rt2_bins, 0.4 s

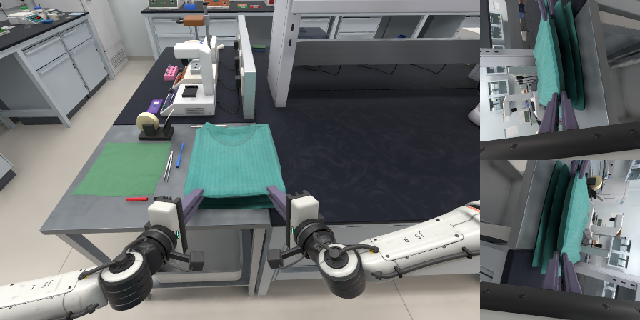R 488 -87 918, 87 28 -40, 40 8 92, 7. L 478 112 919, 89 -23 -40, -41 -2 -91, 7. Base. Head 0 45. Camera 152 0 1374, 71 0 -70, 0 -100 0

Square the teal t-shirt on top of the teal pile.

0 128 128 128 128 128 128 246 128 128 128 128 128 128 245 128 128 128 128 128
